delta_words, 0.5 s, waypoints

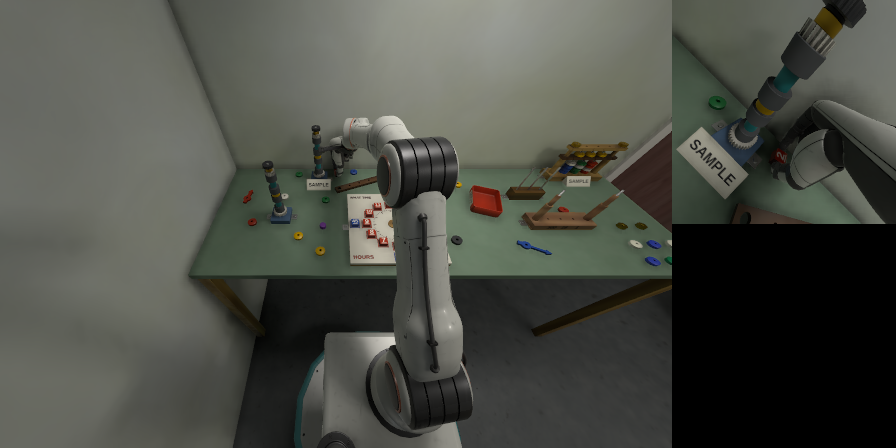R 7 599 811, -1 100 9, -25 -9 97, 11, tips 21 44 177, 23 93 178, 7 60 104, -14 57 94, -31 56 85. Base. Head 0 50. Camera 1410, 0 77 64, 100 0 0

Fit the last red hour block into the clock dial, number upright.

R right 6 up 21 near 2 tipnear 2 cw 2 close 11t501510498i501492498m500502499r500500498l501500498 B500500500 E501500
